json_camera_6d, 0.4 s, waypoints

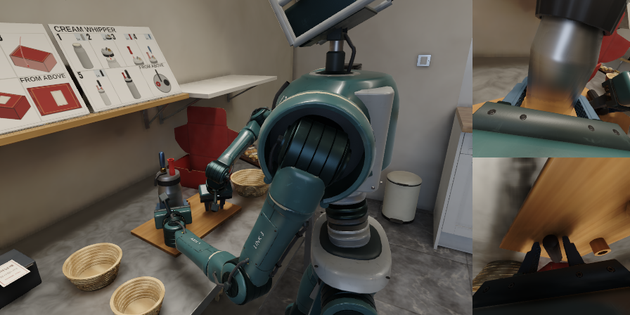R -81 180 1141, -10 64 76, -97 12 -23, 44. L -220 162 1057, -24 -24 94, 97 -12 22, 77. Base. Camera 598, -3 -94 -35
{"right": {"position": [-0.081, 0.180, 1.141], "rotation": [0.233, 0.757, -0.610, -0.967, 0.116, -0.225], "gripper": 0.044}, "left": {"position": [-0.220, 0.162, 1.057], "rotation": [-0.060, -0.963, -0.261, 0.969, -0.119, 0.216], "gripper": 0.077}, "base": [0.000, 0.000, 0.000]}

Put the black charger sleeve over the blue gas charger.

{"right": {"position": [-0.081, 0.180, 1.141], "rotation": [0.234, 0.756, -0.611, -0.967, 0.117, -0.225], "gripper": 0.018}, "left": {"position": [-0.220, 0.161, 1.056], "rotation": [-0.065, -0.962, -0.264, 0.969, -0.124, 0.214], "gripper": 0.064}, "base": [0.000, 0.000, 0.000]}
